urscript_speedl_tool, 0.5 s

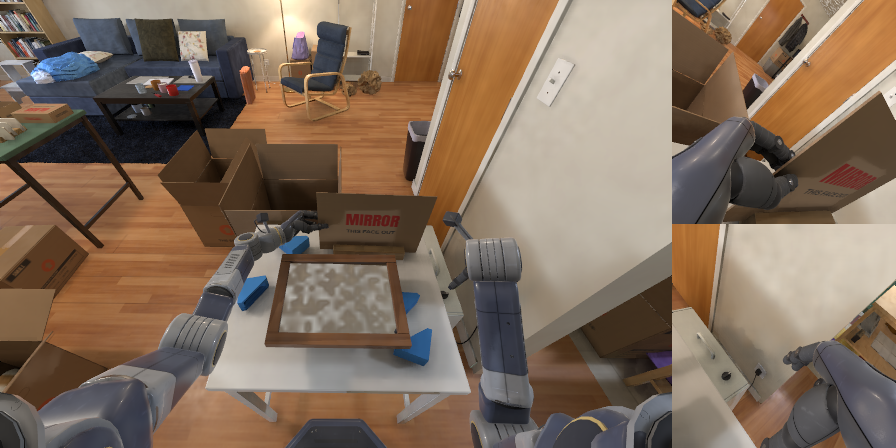R 324 513 325, -5 98 17, 90 -3 43, 96, tips 15 -12 123, 23 106 124, 6 106 125, -10 40 67, -22 39 60. L -37 572 551, 99 14 -4, -4 0 -100, 0, tips 17 -41 124, 27 -52 125, 8 -53 125, -10 -40 61, -21 -40 55. Base. Head 0 46. Camera 707, 0 72 70, 100 0 0

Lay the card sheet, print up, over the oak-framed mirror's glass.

speedl(in_tool([-0.157, 0.034, -0.094, 0.06, -0.27, -0.29]), a=5) # right
rq_move(0) # right
set_thumb([0.000, 0.000, 0.000]) # right
set_index([0.000, 0.000, 0.000]) # right
set_middle([0.000, 0.000, 0.000]) # right
set_ring([0.000, 0.000, 0.000]) # right
set_little([0.000, 0.000, 0.000]) # right
speedl(in_tool([0.017, -0.001, 0.006, 0.00, -0.04, 0.00]), a=5) # left
rq_move(255) # left
set_thumb([0.000, 0.000, 0.000]) # left
set_index([0.000, 0.000, 0.000]) # left
set_middle([0.000, 0.000, 0.000]) # left
set_ring([0.000, 0.000, -0.002]) # left
set_little([-0.002, -0.001, -0.005]) # left
set_base([0.000, 0.000, 0.000])
set_head([0.00, 0.00])
